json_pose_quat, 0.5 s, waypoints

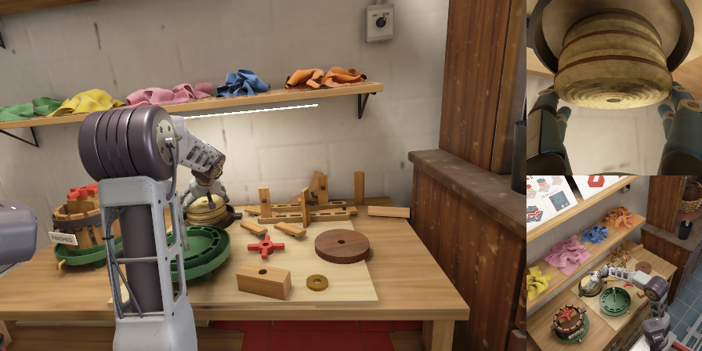R 866 106 84, 61 34 -72, -50 87 -1, 126, tips 18 -74 146, 18 75 145, -18 73 146, -18 -74 146. Base. Camera -54 -240 458, 94 14 -31, 11 -99 -11
{"arm": {"position": [0.866, 0.106, 0.084], "rotation": [0.365, -0.239, 0.895, 0.095], "gripper": 0.126, "thumb": [0.018, -0.074, 0.146], "index": [0.018, 0.075, 0.145], "middle": [-0.018, 0.073, 0.146], "ring": [-0.018, -0.074, 0.146]}, "base": [0.000, 0.000, 0.000]}

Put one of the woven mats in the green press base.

{"arm": {"position": [0.866, 0.106, 0.083], "gripper": 0.111, "thumb": [0.018, -0.058, 0.150], "index": [0.018, 0.051, 0.151], "middle": [-0.018, 0.039, 0.148], "ring": [-0.018, -0.039, 0.147]}}
